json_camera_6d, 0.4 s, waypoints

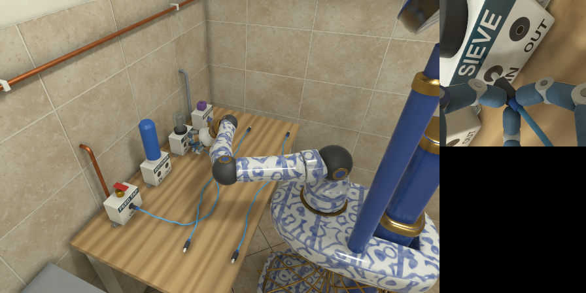R -126 -5 1375, -66 37 66, 64 73 24, 12, tips 0 -15 131, 13 4 132, -12 6 132. Camera 907, -3 -78 -63
{"arm": {"position": [-0.126, -0.005, 1.375], "rotation": [0.392, -0.578, 0.716, 0.642, 0.729, 0.236], "gripper": 0.012, "thumb": [0.000, -0.015, 0.131], "index": [0.013, 0.004, 0.132], "middle": [-0.012, 0.006, 0.132]}}

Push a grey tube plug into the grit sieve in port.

{"arm": {"position": [-0.135, 0.001, 1.379], "rotation": [0.392, -0.578, 0.716, 0.643, 0.729, 0.237], "gripper": 0.000, "thumb": [0.000, -0.014, 0.131], "index": [0.008, 0.002, 0.128], "middle": [-0.007, 0.005, 0.130]}}
